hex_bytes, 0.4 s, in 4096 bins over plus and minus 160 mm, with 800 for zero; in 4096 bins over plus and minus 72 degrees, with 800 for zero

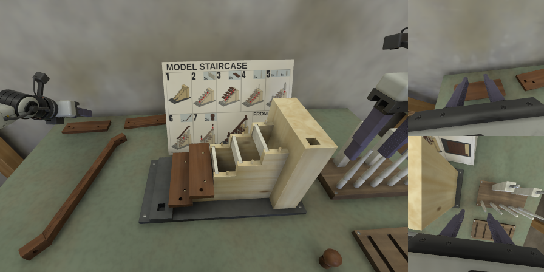R 352 284 266, 0 100 0, 100 0 8, 68. L -474 408 580, -7 64 76, 100 -1 10, 47. Base. Head -5 42. Camera 1193, 0 67 74, 100 0 0

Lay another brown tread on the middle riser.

80080080080080080078C7C37FF833800800800A22800800800800800
